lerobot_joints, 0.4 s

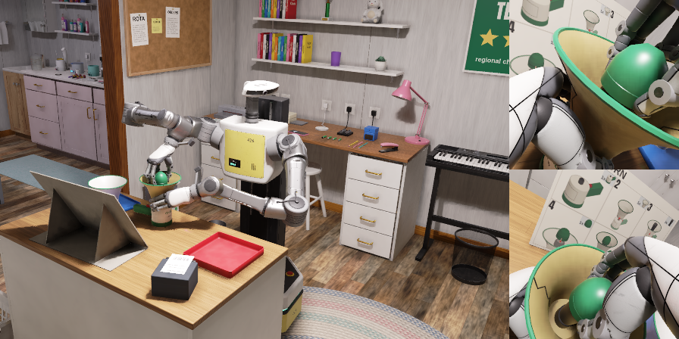R joints 99 53 -70 101 -109 97 -93, 616 -111 186, 0 -1 -100, 93 -36 0, 46, tips 13 19 134, 26 81 136, 6 82 135, -11 43 69. L joints 56 37 -57 114 41 -38 101, 615 -115 102, -19 -86 -47, -98 21 0, 67, tips 12 -9 134, 25 -92 135, 7 -93 135, -11 -96 131. Torso joints 530. Base. Camera 2044 1039 881, -84 -43 -33, -46 88 3
{"right_j1.pos": 98.6, "right_j2.pos": 53.0, "right_j3.pos": -69.9, "right_j4.pos": 100.8, "right_j5.pos": -108.9, "right_j6.pos": 96.8, "right_j7.pos": -93.1, "right_grip.pos": 45, "right_thumb_x.pos": 13.4, "right_thumb_y.pos": 19.1, "right_thumb_z.pos": 133.9, "right_index_x.pos": 25.7, "right_index_y.pos": 81.3, "right_index_z.pos": 135.6, "right_middle_x.pos": 6.2, "right_middle_y.pos": 82.0, "right_middle_z.pos": 135.2, "right_ring_x.pos": -11.1, "right_ring_y.pos": 43.4, "right_ring_z.pos": 68.8, "left_j1.pos": 55.9, "left_j2.pos": 36.5, "left_j3.pos": -57.0, "left_j4.pos": 114.1, "left_j5.pos": 41.0, "left_j6.pos": -38.2, "left_j7.pos": 101.3, "left_grip.pos": 65, "left_thumb_x.pos": 11.8, "left_thumb_y.pos": -9.3, "left_thumb_z.pos": 134.0, "left_index_x.pos": 24.7, "left_index_y.pos": -92.5, "left_index_z.pos": 135.4, "left_middle_x.pos": 6.6, "left_middle_y.pos": -92.7, "left_middle_z.pos": 135.2, "left_ring_x.pos": -11.2, "left_ring_y.pos": -95.7, "left_ring_z.pos": 131.1, "t1.pos": 530.4, "forward.pos": 0.0, "left.pos": 0.0, "turn_left.pos": 0.0}

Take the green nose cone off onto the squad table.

{"right_j1.pos": 99.2, "right_j2.pos": 53.1, "right_j3.pos": -69.6, "right_j4.pos": 100.3, "right_j5.pos": -108.3, "right_j6.pos": 97.2, "right_j7.pos": -93.6, "right_grip.pos": 30, "right_thumb_x.pos": 17.4, "right_thumb_y.pos": 60.3, "right_thumb_z.pos": 119.9, "right_index_x.pos": 23.7, "right_index_y.pos": 58.3, "right_index_z.pos": 129.6, "right_middle_x.pos": 6.2, "right_middle_y.pos": 60.0, "right_middle_z.pos": 128.2, "right_ring_x.pos": -11.1, "right_ring_y.pos": 44.4, "right_ring_z.pos": 63.9, "left_j1.pos": 55.9, "left_j2.pos": 36.6, "left_j3.pos": -57.0, "left_j4.pos": 114.1, "left_j5.pos": 40.9, "left_j6.pos": -38.3, "left_j7.pos": 101.4, "left_grip.pos": 50, "left_thumb_x.pos": 12.8, "left_thumb_y.pos": -28.4, "left_thumb_z.pos": 132.9, "left_index_x.pos": 23.7, "left_index_y.pos": -81.3, "left_index_z.pos": 135.3, "left_middle_x.pos": 6.8, "left_middle_y.pos": -86.6, "left_middle_z.pos": 135.1, "left_ring_x.pos": -11.2, "left_ring_y.pos": -90.8, "left_ring_z.pos": 131.2, "t1.pos": 530.5, "forward.pos": 0.2, "left.pos": 0.0, "turn_left.pos": 0.0}
